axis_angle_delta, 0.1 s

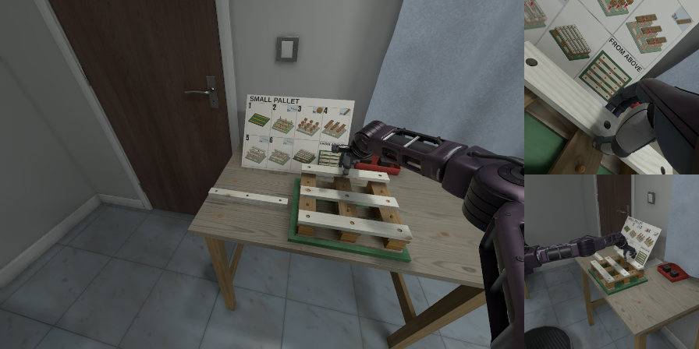R 674 -277 87, 0 0 -100, 98 -19 0, 35, tips 14 16 104, 20 63 105, 6 63 105, -8 36 47, -18 35 43. Base. Camera 138 -2 488, 79 0 -62, 0 -100 0

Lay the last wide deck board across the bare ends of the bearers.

position: 0.2 -0.3 -0.3; rotation: 0.09 0.06 0.99 0.4; gripper: 2.0; thumb: 0.2 2.2 -0.6; index: -0.1 -1.1 -0.2; middle: -0.1 -1.1 -0.3; ring: 0.0 -0.1 0.0; little: 0.0 0.0 0.0
base: 0.0 0.0 0.0
